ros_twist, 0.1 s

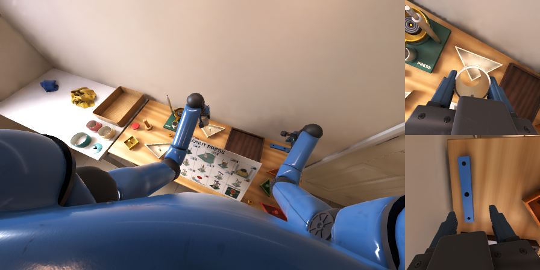R 535 -465 99, 15 -7 -99, -99 4 -15, 62. L 596 84 214, 38 -10 -92, 4 -99 12, 59. Base. Camera 96 10 862, 49 8 -87, 15 -99 0

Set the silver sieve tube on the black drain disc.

right_twist: {linear: {x: 0.070, y: -0.059, z: -0.118}, angular: {x: 0.23, y: 0.40, z: -0.30}}
right_gripper: {position: 0.055}
left_twist: {linear: {x: 0.000, y: 0.000, z: 0.000}, angular: {x: 0.00, y: 0.00, z: 0.00}}
left_gripper: {position: 0.051}
cmd_vel: {linear: {x: 0.000, y: 0.000}, angular: {z: 0.00}}
